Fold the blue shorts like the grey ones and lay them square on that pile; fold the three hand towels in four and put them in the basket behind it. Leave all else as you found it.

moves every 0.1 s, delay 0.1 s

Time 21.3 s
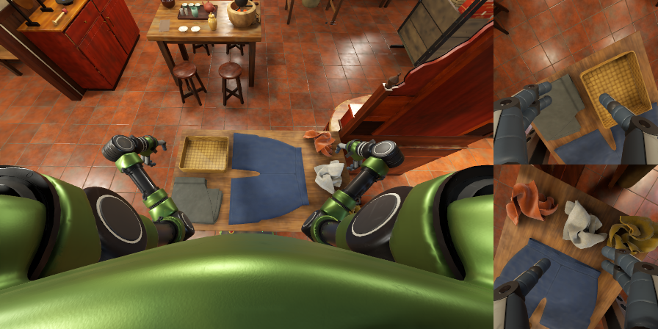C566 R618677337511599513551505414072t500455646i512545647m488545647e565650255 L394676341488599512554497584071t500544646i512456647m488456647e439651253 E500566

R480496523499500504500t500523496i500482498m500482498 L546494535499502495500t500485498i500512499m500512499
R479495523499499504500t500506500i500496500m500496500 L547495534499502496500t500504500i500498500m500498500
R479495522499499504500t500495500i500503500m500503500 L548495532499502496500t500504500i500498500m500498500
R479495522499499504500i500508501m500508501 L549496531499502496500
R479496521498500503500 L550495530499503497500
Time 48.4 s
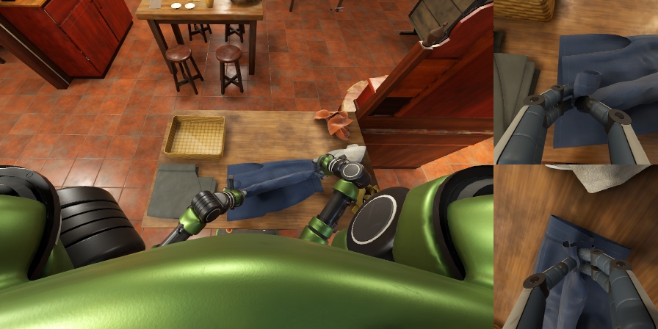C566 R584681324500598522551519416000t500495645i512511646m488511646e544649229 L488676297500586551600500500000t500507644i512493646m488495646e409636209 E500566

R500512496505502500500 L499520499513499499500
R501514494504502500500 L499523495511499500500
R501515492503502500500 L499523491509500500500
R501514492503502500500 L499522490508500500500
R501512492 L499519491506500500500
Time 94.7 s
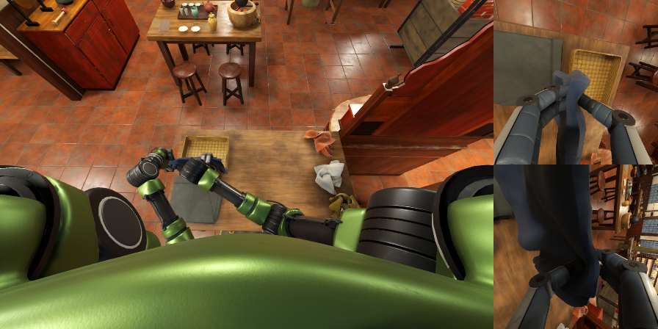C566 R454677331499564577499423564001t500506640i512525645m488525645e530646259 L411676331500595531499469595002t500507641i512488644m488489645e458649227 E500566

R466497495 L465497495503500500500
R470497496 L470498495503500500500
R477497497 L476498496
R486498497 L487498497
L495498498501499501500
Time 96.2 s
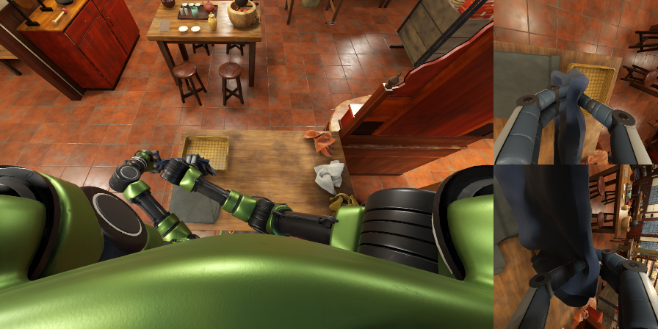C566 R441676330499565576499424565001t500506640i512525645m488525645e519641263 L397676330499594535498465594002t500507641i512488644m488489645e457650234 E500566

R501498499501500500500
hold
R501499500 L501499500
R502499501 L502499501 B498501500
R503499502 L503499502 B497501500
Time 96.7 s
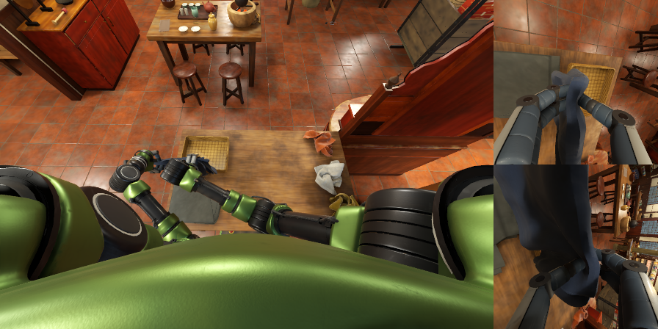C566 R441676330499564577499423564001t500506640i512525645m488525645e518641263 L397676330499594535498465594002t500507641i512488644m488489645e457650234 E500566

R503498503 L503498502 B496502500
R504498503 L504498503 B495502500
R505499505 L504498506 B494503500
R505499507 L505499507 B493503500
R506499508 L505499508 B493504500
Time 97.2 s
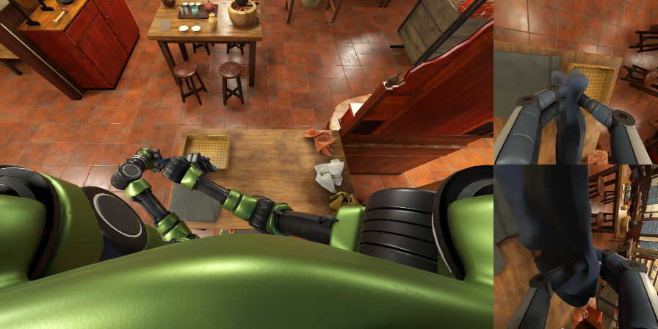C566 R442676332499564577499423564001t500506640i512525645m488525645e519641264 L398676332499594535498465594002t500507641i512488644m488489645e456650235 E500566

R506499510 L506499509 B492504500
R506499510 L507499510 B491505500
R507499511 L507499512 B489505500
R507499512 L508499512 B488505500
R508498513 L508498513 B488505501
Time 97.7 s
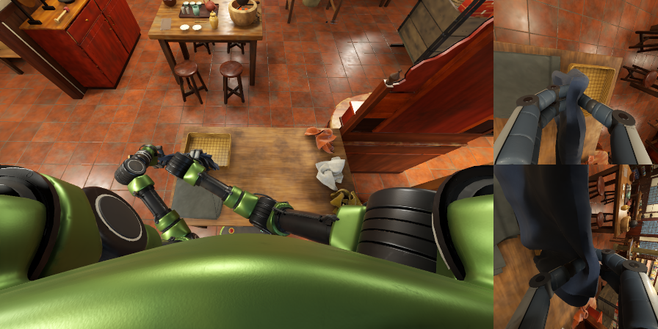C566 R444676337499564577499423564001t500506640i512525645m488525645e520641265 L400676336499594535498465594002t500507641i512488644m488489645e454650235 E500566

R509498514 L509498513 B488506501
R509499515 L509498516 B487507500
R509499517 L509499517 B486507500
R510499517 L509499517 B486507500
R510499517 L510499517 B485507500
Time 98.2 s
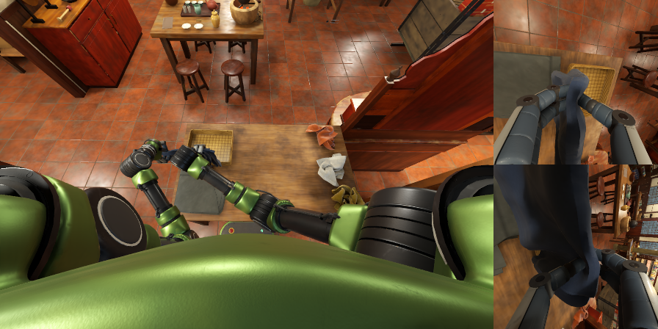C566 R447676343499564577499423564001t500506640i512525645m488525645e520641268 L403676343499594535498465594002t500507641i512488644m488489645e452651238 E500566

R511499517 L510498517 B485507500
R511499517 L511498518 B484507501
R511498518 L511498518 B484507501
R511499519 L511499519 B484508500
R511499519 L511498519 B484508500
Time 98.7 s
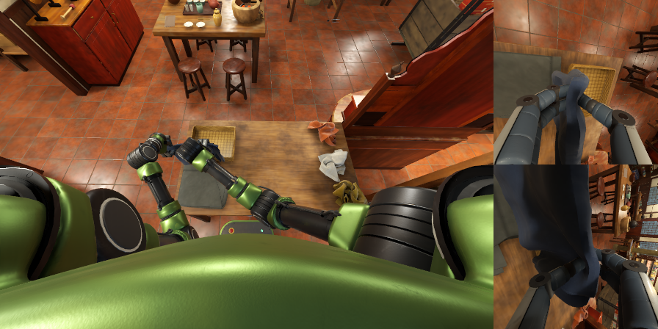C566 R451676351499564577499423564001t500506640i512525645m488525645e521640271 L407676351499594535498465594002t500507641i512488644m488489645e449651242 E500566

R511499520 L510499519 B484508500
R510498520 L511499519 B484508500
R511498519 L511498519 B484508500
R511499519 L511499519 B484508500
R511499518 L511499519 B484507500
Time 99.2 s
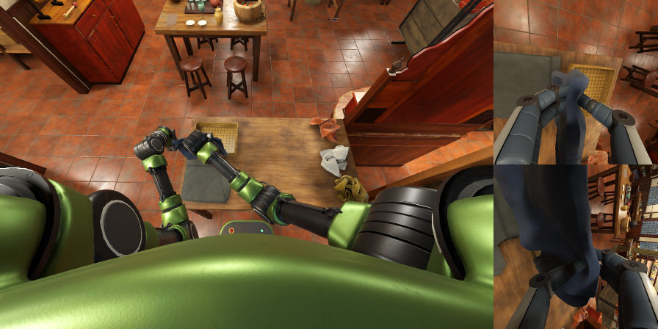C566 R455676360499564577499423564001t500506640i512525645m488525645e522639274 L411676359499594535498465594002t500507641i512488644m488489645e446651247 E500566

R511498518 L511498519 B484507500
R511498518 L510498518 B484507501
R511498518 L510498518 B485507501
R509499517 L509499517 B486507500
R509499517 L510499517 B486507500
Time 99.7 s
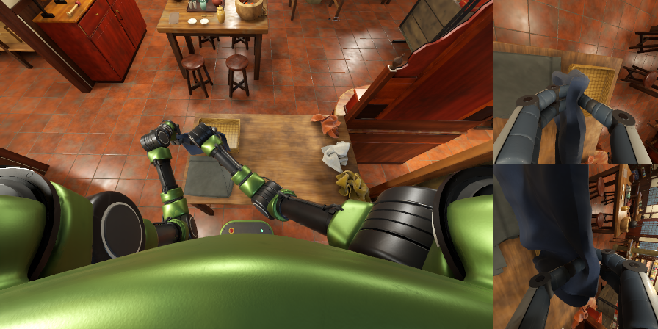C566 R458676368499564577499423564001t500506640i512525645m488525645e522638278 L414676367499594535498465594002t500507641i512488644m488489645e444651253 E500566

R509499516 L509499516 B486507500
R509499515 L509498515 B487506500
R509498513 L508498513 B488506500
R508498513 L509498513 B489505500
R508499513 L508499512 B490505500
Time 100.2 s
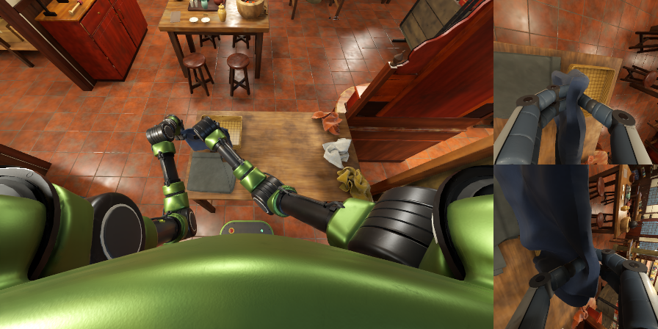C566 R462676375499564577499423564001t500506640i512525645m488525645e522636281 L418676375499594535498465594002t500507641i512488644m488489645e442650258 E500566

R507499512 L507498512 B490504500
R507499510 L506498511 B491504501
R506499508 L506499509 B492504500
R506498507 L506498507 B493504500
R505499507 L505499507 B494503500
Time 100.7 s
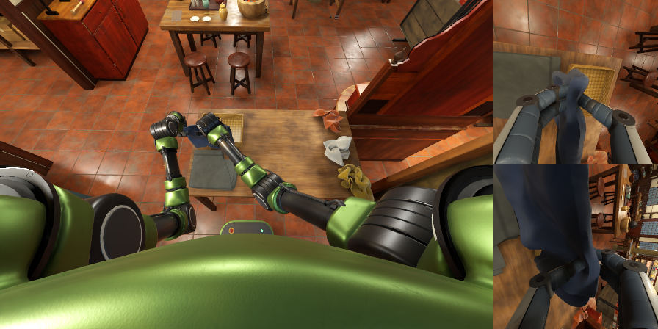C566 R464676379499564577499423564001t500506640i512525645m488525645e522635284 L420676379499594535498465594002t500507641i512488644m488489645e442650261 E500566

R504498506 L504499505 B495502500
R504498504 L504499504 B496502500
R504499503 L504499503 B497502500
R503499501 L503498502
B499500500
